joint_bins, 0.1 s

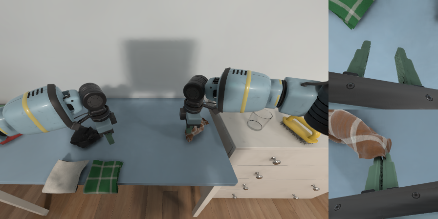R joints 122 23 -105 85 98 -78 -30, 549 -106 923, 0 0 -100, -100 -1 0, 2. L joints 108 44 -87 98 85 -89 -7, 521 232 907, -1 1 -100, 87 49 -1, 40. Torso joints 422. Base. Head 0 40. Camera 191 0 1340, 77 0 -64, 0 -100 0

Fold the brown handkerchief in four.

129 129 130 128 130 128 127 0 128 128 128 128 128 128 128 93 128 128 128 128 128 128
